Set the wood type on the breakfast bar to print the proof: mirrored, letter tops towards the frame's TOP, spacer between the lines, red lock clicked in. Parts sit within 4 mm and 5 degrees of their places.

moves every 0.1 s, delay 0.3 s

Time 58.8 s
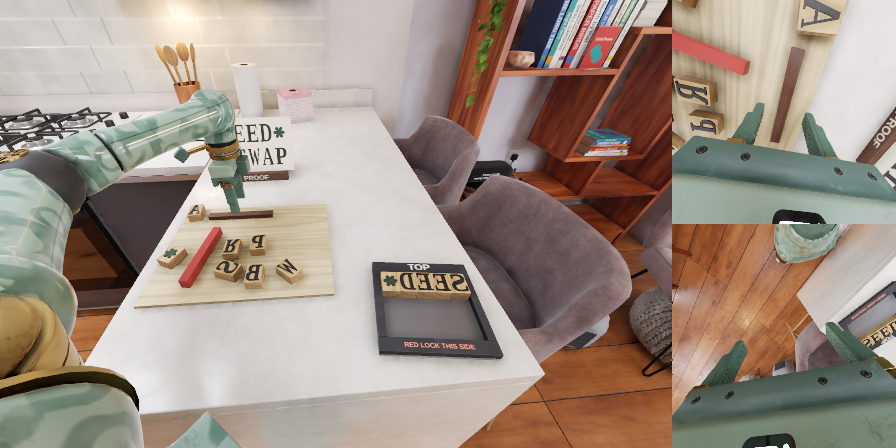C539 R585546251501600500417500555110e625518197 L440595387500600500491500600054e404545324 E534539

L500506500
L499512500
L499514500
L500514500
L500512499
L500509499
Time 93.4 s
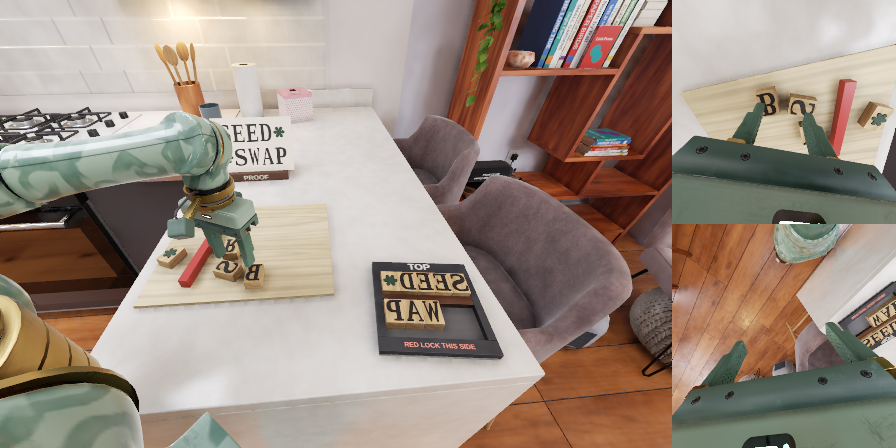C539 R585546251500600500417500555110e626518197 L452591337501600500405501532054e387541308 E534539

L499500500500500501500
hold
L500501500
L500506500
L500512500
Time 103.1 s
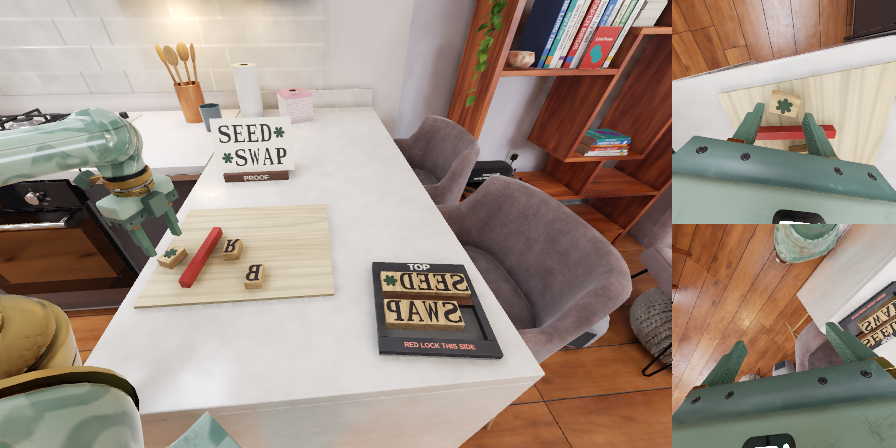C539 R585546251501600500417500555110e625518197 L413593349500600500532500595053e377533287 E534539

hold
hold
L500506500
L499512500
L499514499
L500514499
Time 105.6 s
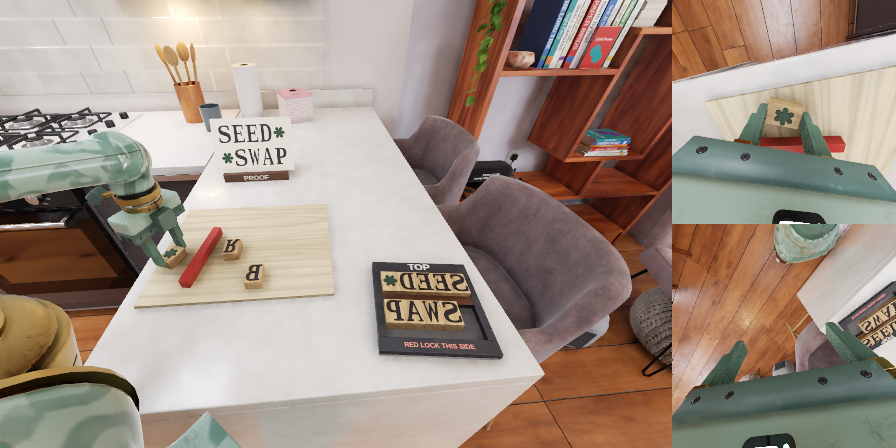C539 R585546251501600500417500555110e625518197 L414602349500600500533500595045e377534288 E534539

L524460494
L538461491500499500500
L549469488500498500500
L556480486499497500500
L560488485499497500500
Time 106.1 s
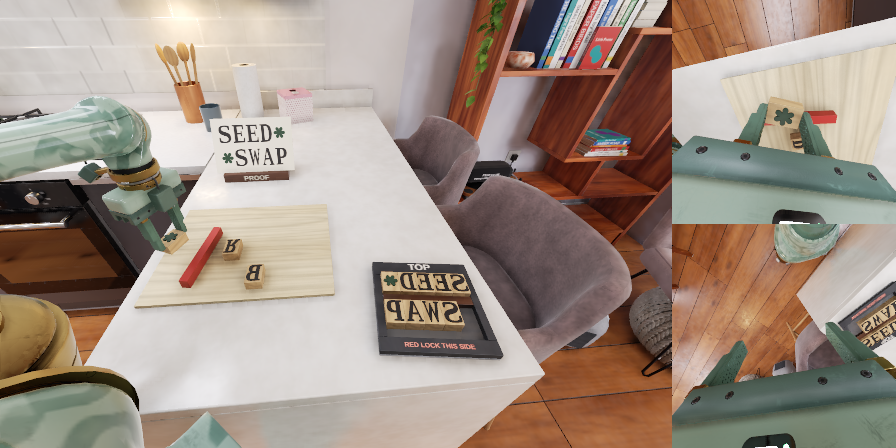C539 R585546251501600500417500555110e626518197 L424585347500600501532499595045e378533291 E534539

L562494485500496499500
L562498485500496499500
L561501485500496499500e543526547
L561502485500496499500e548518543
L561503485500496500500
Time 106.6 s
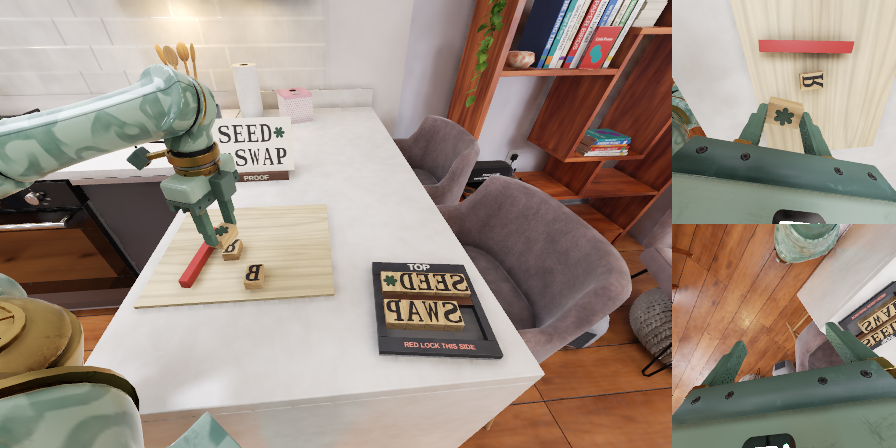C539 R585546251501600500417500555110e626518197 L453579340500600501526500597045e387538307 E534539

L561504484500495500500
L561505484500495499500
L560505485500495499500
L560506485500495499500
L561507485500495499500e563508510
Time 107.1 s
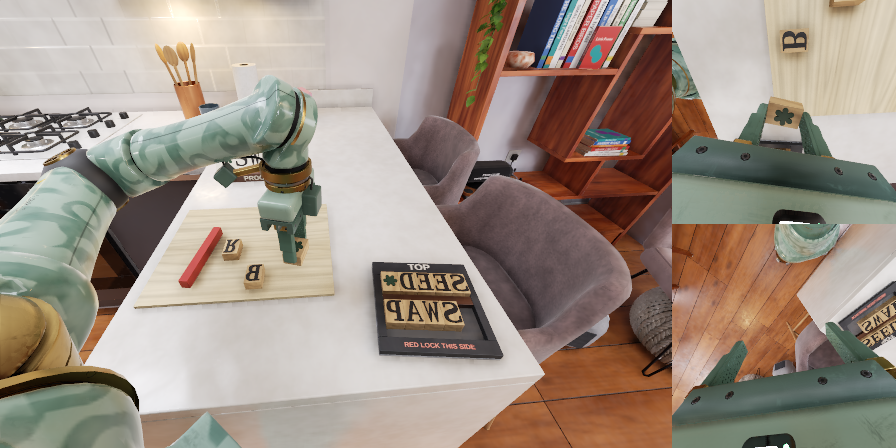C539 R585546251501600500417500555110e625518197 L487580332499600501519499598045e415547331 E534539

L561507485500496498500
L560508485500496498500
L560508485500495499500
L560509485500495499500e559508488
L559511486500496499500
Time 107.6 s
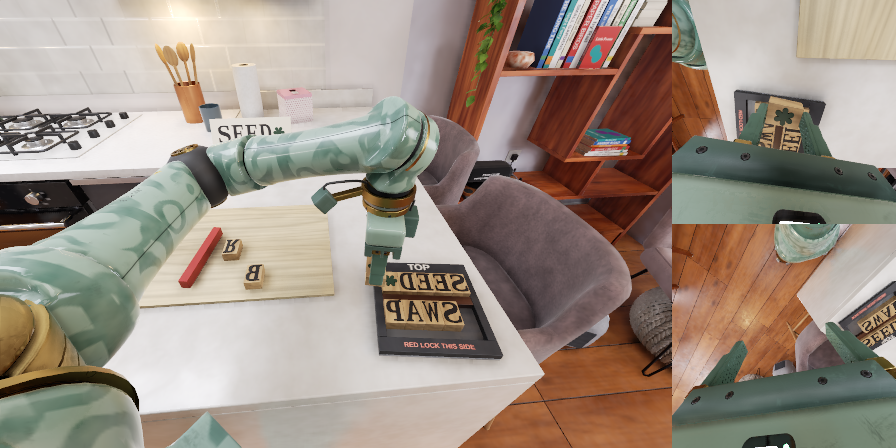C539 R585546251501600500417500555110e625518197 L524584323500600501510499599045e456549338 E534539

L555514487500497498500
L545515489500497498500
L530516493
L516513497
hold
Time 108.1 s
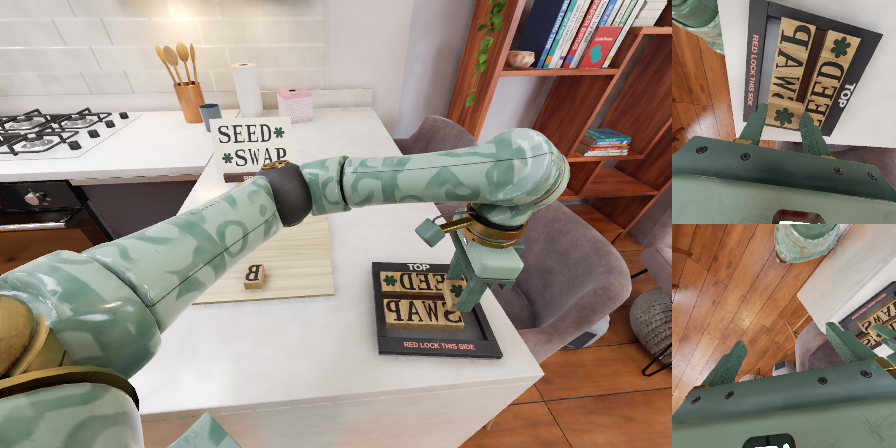C539 R585546251501600500417500555110e625518197 L552590316500600501504499600045e482552332 E534539

L500502501
hold
hold
hold
L499502500
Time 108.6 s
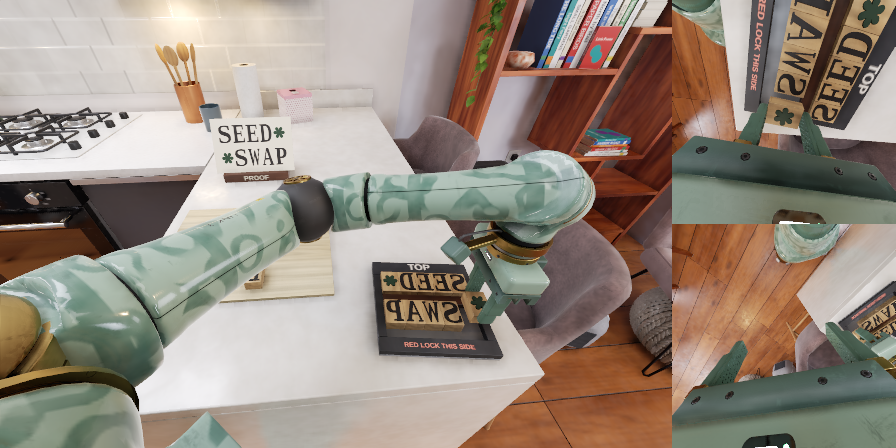C539 R585546251501600500417500555110e625518197 L559594314501600501503499600045e489555327 E534539

L499504500e501507498
L500507500
L500509499
L498507499
L496504500
L497506500
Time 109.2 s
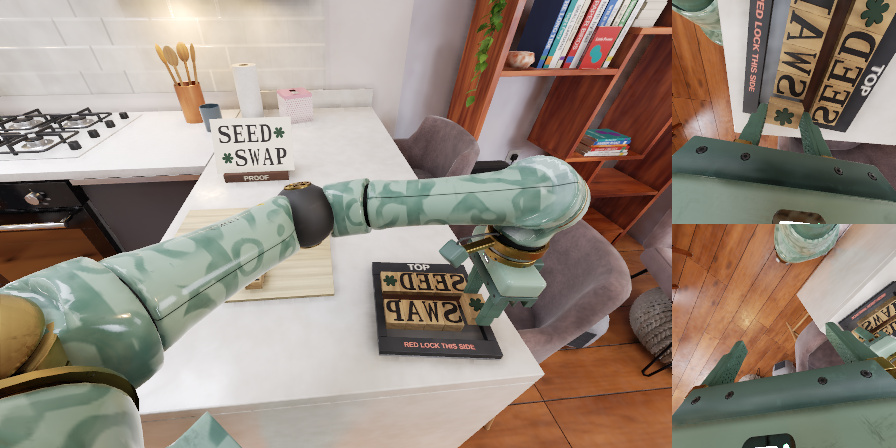C539 R585546251501600500417500555110e625518197 L559596315501600501503499600045e489558327 E534539

L499510500
L499510502500500501500
L499506503
L499502502
L499500501
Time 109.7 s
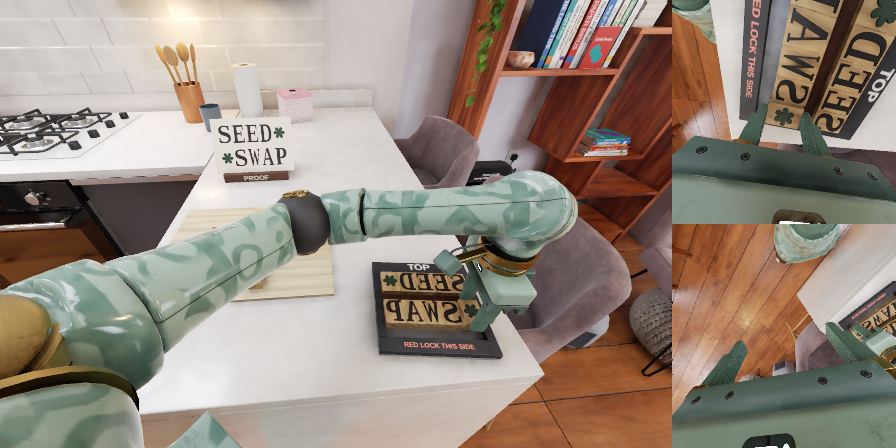C539 R585547251500600500417500555110e625518197 L558601315501600501503499600045e488562326 E534539

hold
hold
L499500501500500500510
L499500501500500500509
hold
hold
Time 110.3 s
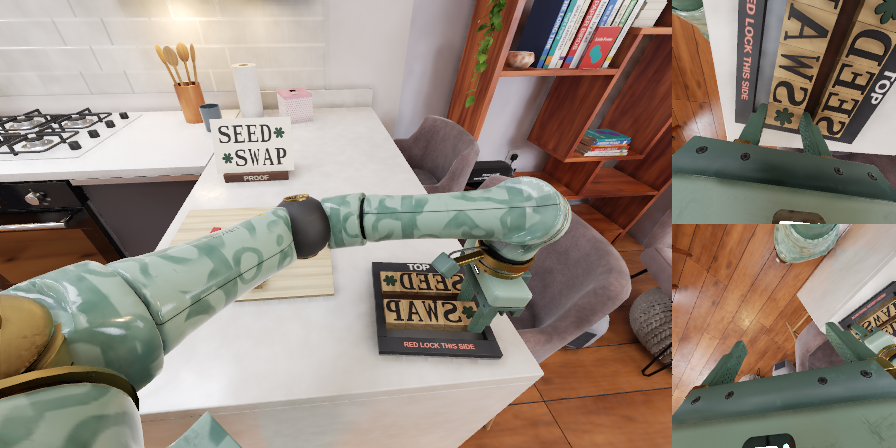C539 R585547251500600500417500555110e625518197 L558602315501600500503500600045e488562326 E534539

L498492500
L495480501
L483471505500497500500
L465468509500493500500
L450473514500488500500e455479523
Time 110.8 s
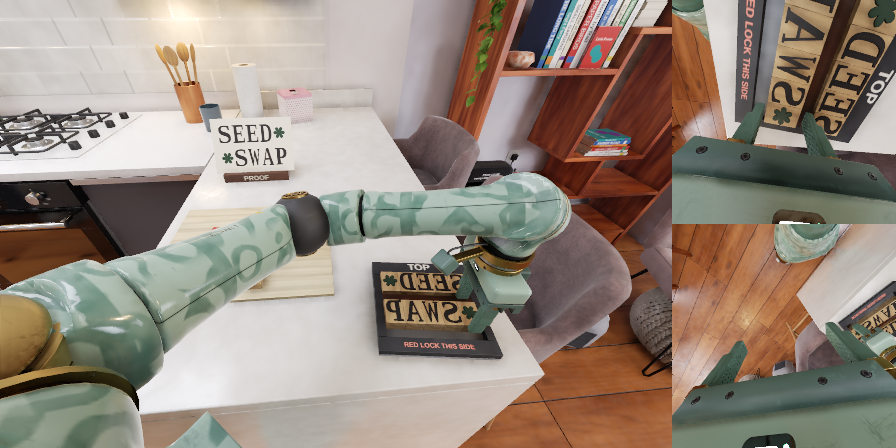C539 R585547251500600500417500555110e625518197 L557600316500600500503500600054e487561327 E534539

L441483516500483500500e444485521
L437491517499479501500e438487516
L436495517499478501500e435489510
L436498517499477501500e434492503
L436500517499476501500e432494497
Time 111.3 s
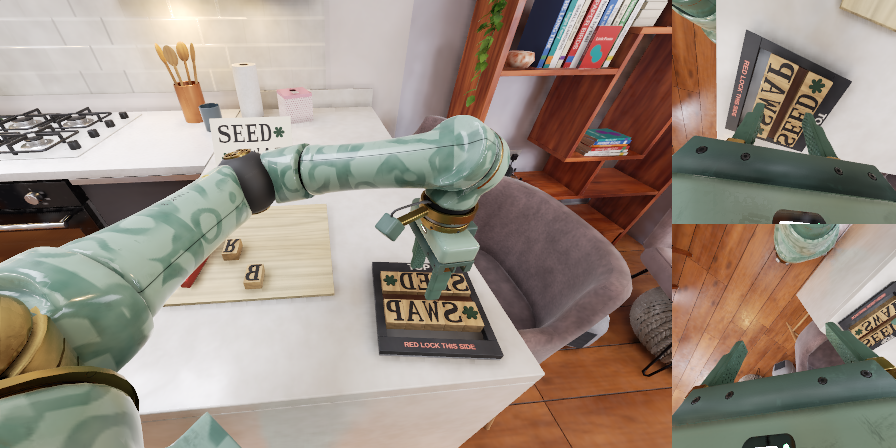C539 R585546251500600500417500555110e625518197 L534587322502600501482499598054e468550336 E534539

L435501517499475501500e433495490
L435503518499474501500
L436503518500474501500
L436503517500474501500
L436503517499474501500
